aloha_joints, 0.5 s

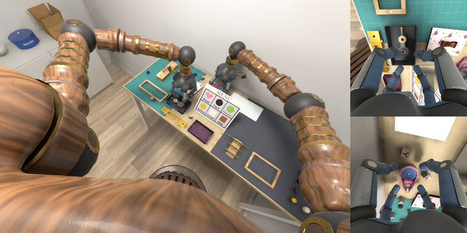R joints 19 67 -82 63 68 -85 -80, 816 -72 43, 0 4 -100, -55 84 3, 84, tips 0 -51 179, 51 0 179, 0 52 179, -52 -1 179. L joints 41 85 -107 111 79 -76 -85, 611 140 103, 0 0 -100, 92 39 0, 49, tips 0 34 179, 34 0 179, 0 -35 179, -34 0 179. Torso joints 418. Camera 101 22 791, 44 15 -88, 32 -95 0
[0.723, 1.489, -1.862, 1.941, 1.378, -1.330, -1.491, 0.25, 0.000, 0.034, 0.179, 0.034, 0.000, 0.179, 0.000, -0.035, 0.179, -0.034, 0.000, 0.179, 0.331, 1.172, -1.438, 1.098, 1.183, -1.477, -1.396, 0.43, 0.000, -0.051, 0.179, 0.051, 0.000, 0.179, 0.000, 0.052, 0.179, -0.052, -0.001, 0.179, 0.418]

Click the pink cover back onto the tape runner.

[0.723, 1.489, -1.863, 1.940, 1.378, -1.330, -1.492, 0.25, 0.000, 0.033, 0.179, 0.034, 0.000, 0.179, 0.001, -0.035, 0.179, -0.034, 0.000, 0.179, 0.359, 1.247, -1.403, 1.193, 1.235, -1.576, -1.346, 0.43, 0.000, -0.051, 0.178, 0.051, 0.000, 0.179, 0.000, 0.052, 0.179, -0.052, -0.001, 0.179, 0.418]
